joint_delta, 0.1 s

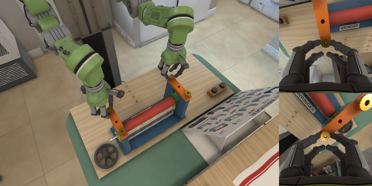R joints -6 -9 83 43 109 160 156, 513 -151 231, 0 0 -100, 76 -64 0, 22, tips 18 -19 147, 18 19 147, -18 8 143, -18 -8 143. L joints -4 -15 94 33 119 149 -157, 505 166 231, 0 0 -100, -17 -98 0, 22, tips 19 19 147, 18 -19 147, -18 -12 144, -18 11 144. Torso joints 826. Base. Camera 851 -181 800, -48 26 -83, 51 86 -3

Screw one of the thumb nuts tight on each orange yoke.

R501502515481505495459503t500498500i500502500m500504501r500496501 L498505502499487516531503t500502500i500498500m500498500r500503500 B500500500
